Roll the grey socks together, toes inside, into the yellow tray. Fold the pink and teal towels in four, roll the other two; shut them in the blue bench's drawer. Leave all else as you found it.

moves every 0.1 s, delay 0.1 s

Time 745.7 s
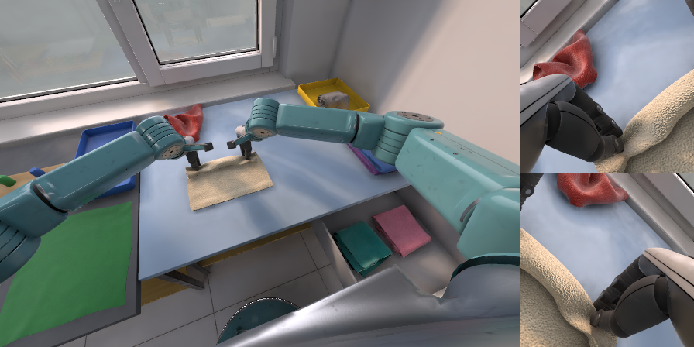C554 R486616354498600491460507592000t514535625i519550625m504550625e568562317 L447615343507600494529492405000t513465625i520451625m504451625e404562265 E480554

R495498516503500501500 L494498515504500501500
R496497512507500503500 L495496512507500502500
R498495506511500504500 L498495505512500504500
R501494499514500506500 L500495498515500505500
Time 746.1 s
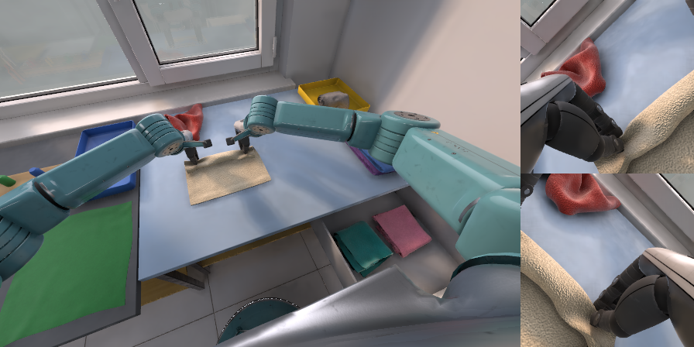C554 R484614359495600499460499592000t514535625i519550625m504550625e567562317 L445614348505600502529501404000t513465625i520451625m504451625e405561265 E480554

R502494495516500507500e517507494 L502494495517500505500
R503496492517500507500e518509492 L503495492517500505500
R503496490517500507500e516512490 L504496490517500505500
R504497489516500507500e515515488 L504498489517500505500
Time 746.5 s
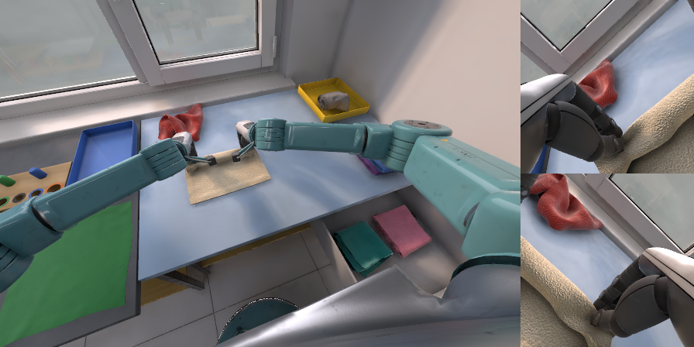C554 R485612358485597522462474589000t514535625i519550625m504551625e573565314 L446611346497596526528526408000t514464625i520451625m504450625e401565260 E480554

R505498489516500507500e514516487 L504499488517500505500e496513488
R505500487517500508500e513517485 L505500487517500506500e498513488
R506501485517500507500e512517484 L505501486517499506500e500515488
R506503484516500507500e510518484 L506502484517500505500
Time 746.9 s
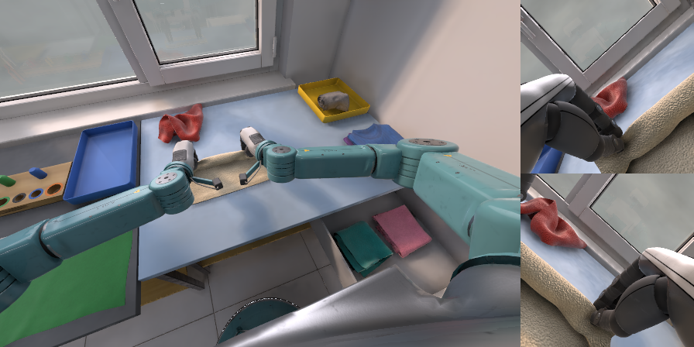C554 R486610355477588541465453581000t514536625i519550626m504551626e580572309 L447611342491588547525547416000t514464625i520451625m504450625e399571255 E480554

R506504484515500506500e508517484 L506503483516500504500
R506506483513500505500e507515485 L506505483513500504500
R506507482510500505500e506513486 L507507483510500503500
R505508486506500503500 L505508487506500502500
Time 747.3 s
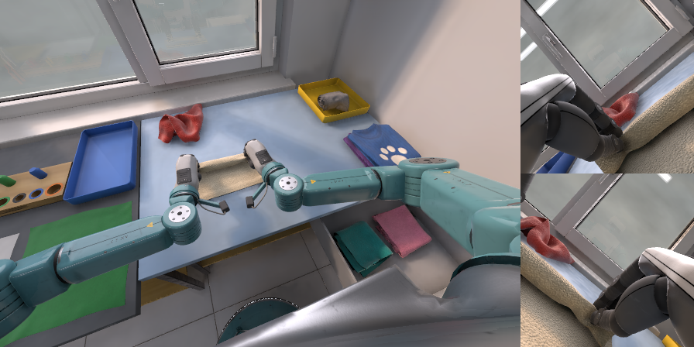C554 R489612347468574560471432568000t514536624i519550626m504551626e583579302 L450611335485574566522568430000t514464625i520451625m504450625e400578250 E480554

R503507492 L503508492
R501505497 L501505497
hold
hold
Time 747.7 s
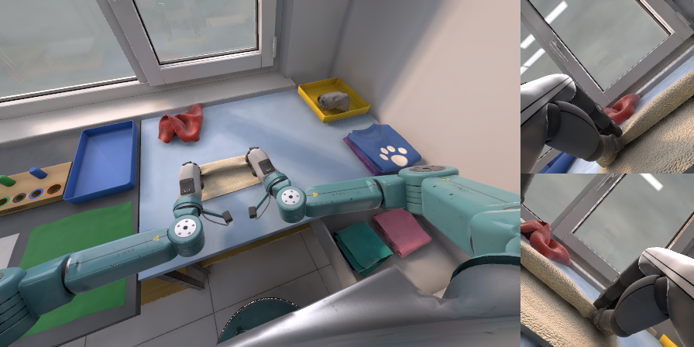C554 R490614344467571563472429565000t514536624i519551626m504551626e585581299 L451614332484571569521571432000t513464625i520451625m504450626e401581247 E480554

hold
R501500500495500498500t502514495i501490496m501496497 L500500500495500499500t503483494i500506497m500504497
R501500499490500495500t502505498i502501500m500504499 L500500499489500497500t502493497i501497500m500496499
R501499499487500494500t501495500i501512500m500512500 L500499498486500496500t502505499i501487501m500488500
R501499498486500494500t500491500i500515500m500512499 L500499498486500495500t501508499i500484501m500488499
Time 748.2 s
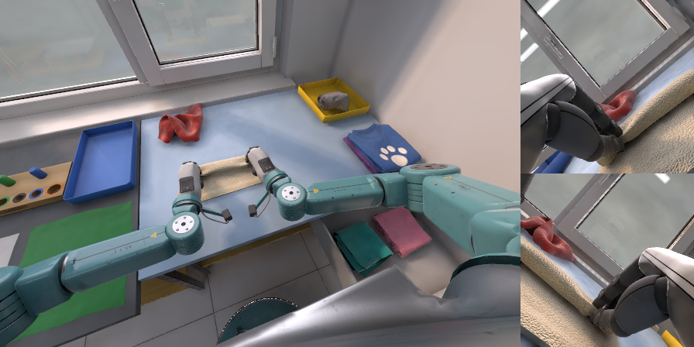C554 R490614344470576557470435570000t515537624i521551626m504552625e585580300 L451614332486576563522565427000t514464625i521451625m504449625e400580248 E480554

R501499498486500494500t500489500i500515499m500511500 L500498498486500495500t501510500i500483500m500487501
R501499499487500494500t500494500i500508499e497487511 L500499498486500496500t500506500i500491499m500493500e497488508
R501498499487500494500i500502500 L501499498486500496500
R501499498486500494500 L501498499486500496500m500499500
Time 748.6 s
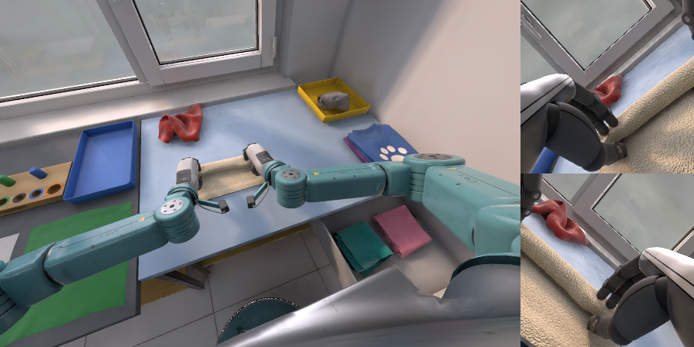C554 R491614342477588541465453581024t515528624i521567625m504566625e584576304 L451614330491588546526547416023t515472624i521433626m504434625e399576250 E480554

R500499498486500495500 L501499499486500496500
R500499499486500494500i500499500 L500499499486500496500
R501499499487500494500 L500499499486500495500
R501499499487500495500 L500499499487500496500
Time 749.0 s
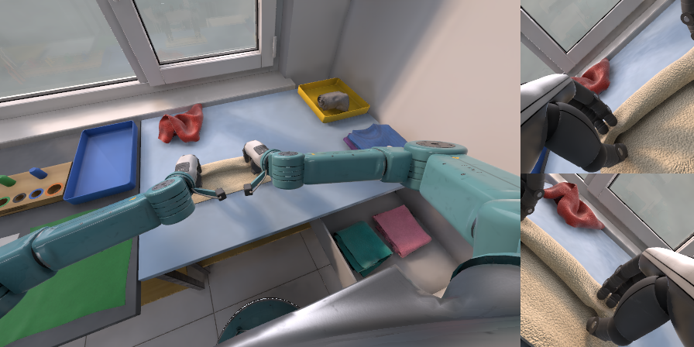C554 R491614341484596522462473588025t515527624i521567626m504567625e582571308 L452614329497596527528527408025t515473624i521433625m504433625e398572253 E480554

R500500499492500497500 L500500499491500498500
hold
hold
hold
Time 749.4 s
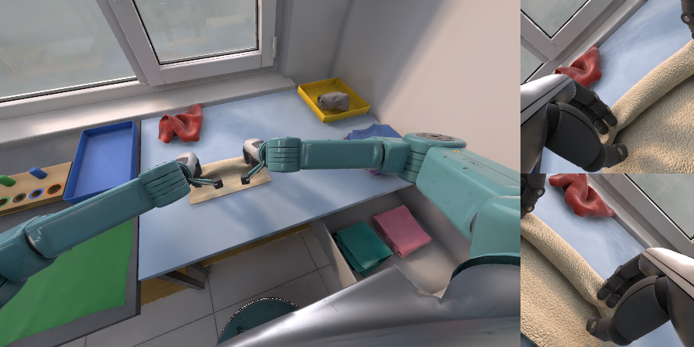C554 R492614340489599511461486591025t515527624i521567626m504567625e581569310 L452614328500599515529514405025t515473624i521433625m504433625e399570255 E480554

R499496502496500498500 L500496502497500499500
R498492504493500497500 L499492504493500497500
R497488508489500495500 L497488508489500496500e501484512
R496488512486500494500e485482514 L495487512486500496500
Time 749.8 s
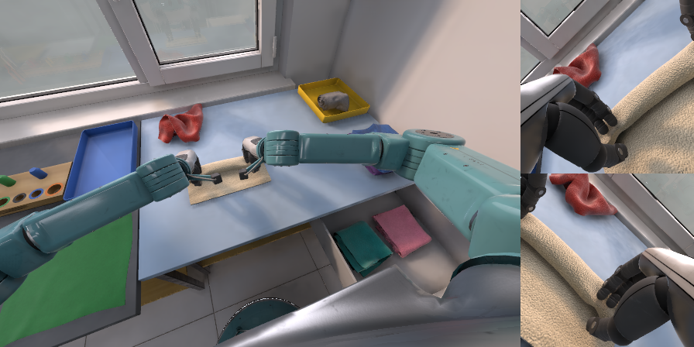C554 R492613341491599508461490591025t515527624i521566626m504567625e579568311 L452613328501599512529511405025t515473624i521433625m504433625e399569256 E480554

R494489516485500494500 L494489516484500496500
R493494519485500493500 L494494519484500495500
R492499520485500493500 L493499521484500495500
R492503520485500494500 L493504520485500495500
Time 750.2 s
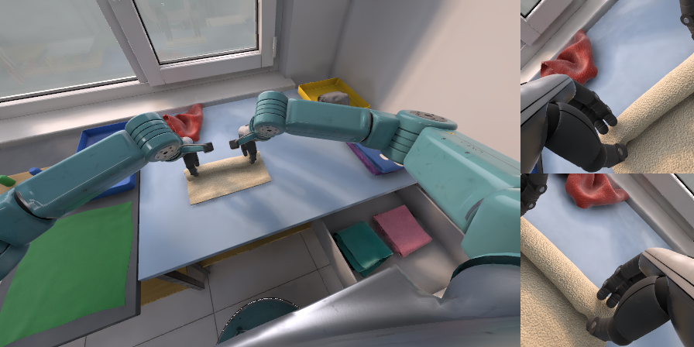C554 R490609345499599488461511591025t515527624i521566626m504567625e571561317 L450608333508599491529489405025t515473624i521433625m504433625e402561263 E480554

R494506516488500495500 L494506516488500496500
R496507511492500497500 L496508511492500497500
R498505506 L498505506496500499500
R500502503499501499500 L499502502
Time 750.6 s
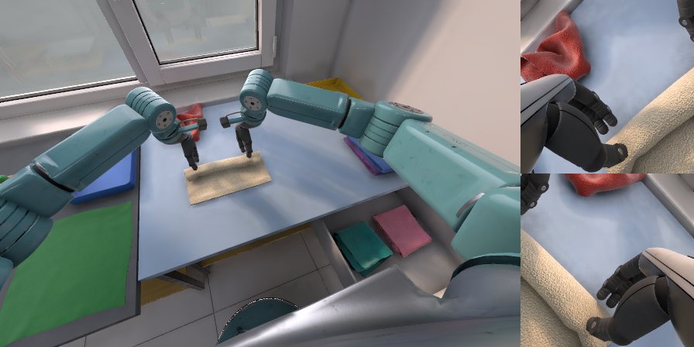C554 R487610352508594467462533586025t515527624i521566626m504567625e561559319 L448610340515594470527467410025t515473624i521433625m504433625e410559269 E480554

hold
R499500500500500500500
hold
hold
